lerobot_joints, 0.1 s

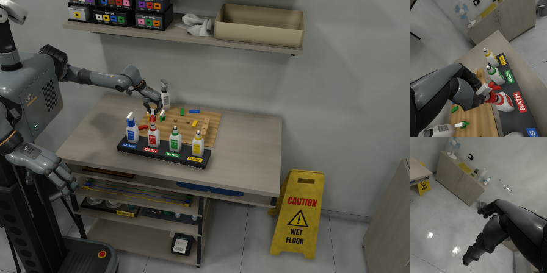R joints -32 78 67 135 92 -89 28, 390 -409 1390, 0 0 -100, 100 0 0, 96, tips 17 -13 122, 29 106 123, 6 107 125, -18 107 121. L joints -32 48 11 132 31 -66 29, 398 437 1068, -5 2 -100, -98 -22 4, 8, tips 17 -35 123, 25 -59 125, 6 -59 124, -13 -42 57. Torso joints 858. Base. Camera 858 -987 2051, -11 79 -61, 99 16 4
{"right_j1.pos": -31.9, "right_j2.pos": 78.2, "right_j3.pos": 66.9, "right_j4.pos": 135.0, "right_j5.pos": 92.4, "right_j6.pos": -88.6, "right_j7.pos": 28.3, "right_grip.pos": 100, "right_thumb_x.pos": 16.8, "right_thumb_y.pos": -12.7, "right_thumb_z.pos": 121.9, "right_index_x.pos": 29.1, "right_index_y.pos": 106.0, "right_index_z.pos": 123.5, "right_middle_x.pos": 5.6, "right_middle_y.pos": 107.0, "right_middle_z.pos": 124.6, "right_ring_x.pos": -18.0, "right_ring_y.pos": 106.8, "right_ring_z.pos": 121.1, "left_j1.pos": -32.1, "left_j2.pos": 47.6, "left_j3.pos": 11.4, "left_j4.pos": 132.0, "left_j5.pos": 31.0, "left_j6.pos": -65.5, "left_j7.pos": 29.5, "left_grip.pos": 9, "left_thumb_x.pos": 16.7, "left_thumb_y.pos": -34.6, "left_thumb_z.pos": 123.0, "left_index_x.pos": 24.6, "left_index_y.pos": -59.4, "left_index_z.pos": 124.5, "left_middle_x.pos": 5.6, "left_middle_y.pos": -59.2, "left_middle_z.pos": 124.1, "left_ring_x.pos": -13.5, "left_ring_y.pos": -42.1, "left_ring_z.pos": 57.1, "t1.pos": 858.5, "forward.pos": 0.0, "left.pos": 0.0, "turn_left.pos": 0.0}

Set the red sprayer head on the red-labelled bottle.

{"right_j1.pos": -31.9, "right_j2.pos": 78.2, "right_j3.pos": 66.9, "right_j4.pos": 135.0, "right_j5.pos": 92.4, "right_j6.pos": -88.6, "right_j7.pos": 28.4, "right_grip.pos": 100, "right_thumb_x.pos": 16.8, "right_thumb_y.pos": -12.7, "right_thumb_z.pos": 121.9, "right_index_x.pos": 29.1, "right_index_y.pos": 105.9, "right_index_z.pos": 123.5, "right_middle_x.pos": 5.6, "right_middle_y.pos": 107.0, "right_middle_z.pos": 124.6, "right_ring_x.pos": -18.0, "right_ring_y.pos": 106.8, "right_ring_z.pos": 121.1, "left_j1.pos": -32.0, "left_j2.pos": 47.3, "left_j3.pos": 10.7, "left_j4.pos": 131.2, "left_j5.pos": 30.5, "left_j6.pos": -64.8, "left_j7.pos": 29.3, "left_grip.pos": 0, "left_thumb_x.pos": 19.8, "left_thumb_y.pos": -58.0, "left_thumb_z.pos": 113.5, "left_index_x.pos": 23.6, "left_index_y.pos": -45.6, "left_index_z.pos": 119.4, "left_middle_x.pos": 5.6, "left_middle_y.pos": -48.3, "left_middle_z.pos": 119.2, "left_ring_x.pos": -13.3, "left_ring_y.pos": -41.4, "left_ring_z.pos": 57.6, "t1.pos": 858.5, "forward.pos": 0.0, "left.pos": 0.0, "turn_left.pos": 0.0}
